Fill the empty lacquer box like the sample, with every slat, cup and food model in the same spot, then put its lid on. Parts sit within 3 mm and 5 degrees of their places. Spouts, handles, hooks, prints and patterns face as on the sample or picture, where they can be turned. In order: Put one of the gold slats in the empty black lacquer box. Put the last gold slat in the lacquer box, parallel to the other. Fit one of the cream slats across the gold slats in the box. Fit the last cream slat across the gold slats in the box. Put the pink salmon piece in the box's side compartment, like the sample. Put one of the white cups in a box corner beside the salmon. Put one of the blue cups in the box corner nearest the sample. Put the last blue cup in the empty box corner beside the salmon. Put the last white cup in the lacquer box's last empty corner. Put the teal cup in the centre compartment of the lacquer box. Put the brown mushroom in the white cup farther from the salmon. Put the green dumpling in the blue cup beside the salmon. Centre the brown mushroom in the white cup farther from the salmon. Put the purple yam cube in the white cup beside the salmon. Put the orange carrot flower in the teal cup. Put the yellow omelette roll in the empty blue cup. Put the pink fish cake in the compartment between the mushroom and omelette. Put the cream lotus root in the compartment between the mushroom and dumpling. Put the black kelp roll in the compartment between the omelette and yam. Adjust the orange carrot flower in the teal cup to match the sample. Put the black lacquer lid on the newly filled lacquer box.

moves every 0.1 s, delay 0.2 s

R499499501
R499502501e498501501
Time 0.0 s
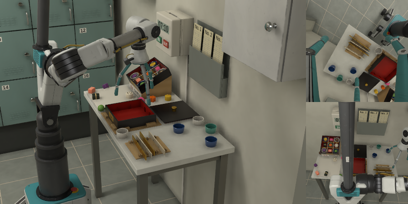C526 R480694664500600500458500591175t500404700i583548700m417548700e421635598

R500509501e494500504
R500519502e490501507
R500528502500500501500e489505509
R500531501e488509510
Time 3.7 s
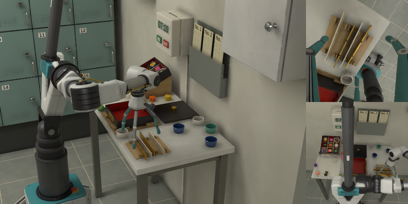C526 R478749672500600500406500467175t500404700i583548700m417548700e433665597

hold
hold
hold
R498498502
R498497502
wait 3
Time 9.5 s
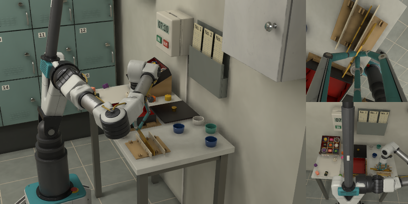C526 R477747694499600502406500467000t500493699i504504699m496504699e466704612

R494488573502498500500e554493568
R494488573e546480564
R494488572502499500500e539471561
R493489572502499501500e532465558
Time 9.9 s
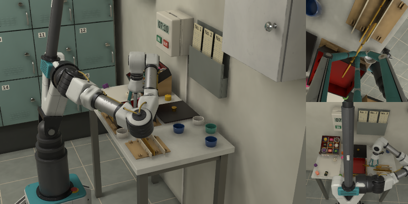C526 R476744713499600503406500465000t500493699i504504699m496504699e482707630

R493491572503499501500e526461556
R494495569e521467554
R495502563502499500500e516480552
R496509548
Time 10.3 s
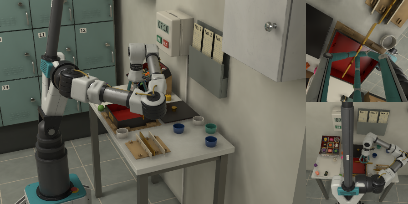C526 R474741736498600504407500464000t500493699i504504699m496504699e495697652

R497514529
R498512513
R498508504
R499503501
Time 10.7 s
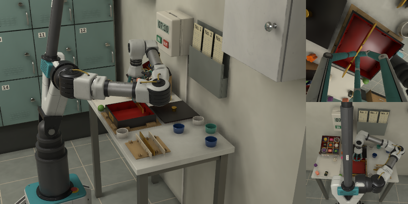C526 R474743753498600505407500463000t500493699i504504699m496504699e499692667

hold
hold
hold
R498500499
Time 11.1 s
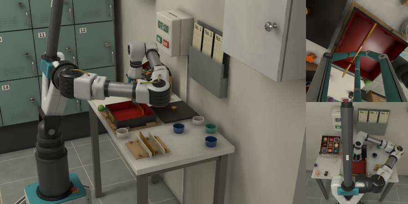C526 R474746754498600506407500463000t500493699i504504699m496504699e499693667

R497501499500500499500
R497503499
R498504499
R499506500
R499506500
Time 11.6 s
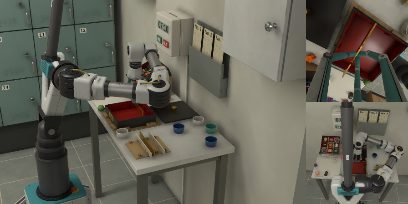C526 R473746754498600506407501463000t500493699i504504699m496504699e499693667

R499506499
R499506499
R499506499498500499500
R499506500497500499500
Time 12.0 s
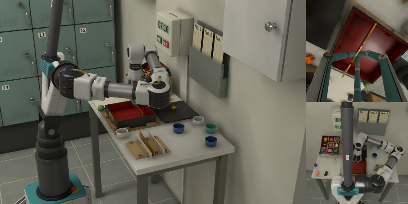C526 R473749753498600506407501463000t500493699i504504699m496504699e499695666

R498506502496500498500
R498507503495500498500
R498509502
R498512502497500499500
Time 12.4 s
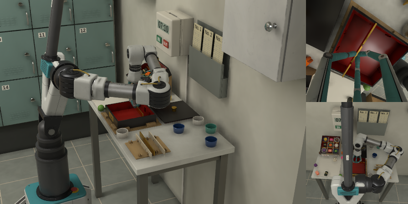C526 R473751753500600503407501463000t500493699i504504699m496504699e499695668

R499515501
R499516501
R499516501
R499514501
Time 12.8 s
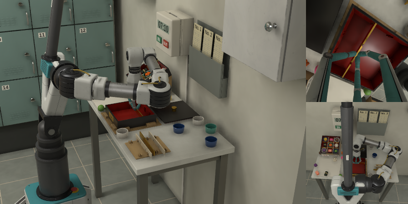C526 R473756754500600500407500463000t500493699i504504699m496504699e500697671

R498511500
R498508500
R499505500
hold
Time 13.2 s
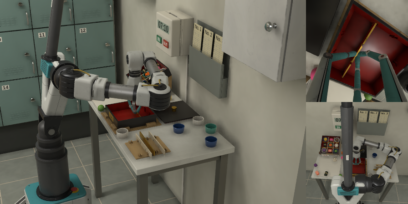C526 R473760754500600500407500463000t500493699i504504699m496504699e500699670

hold
R499501500t500518493i478486489m521486489
Rt500506498i492495497m508495497
Rt500499500i501500500m499500500
Rt500499500i501500500m499500500
Rt500499500i501500500m499500500
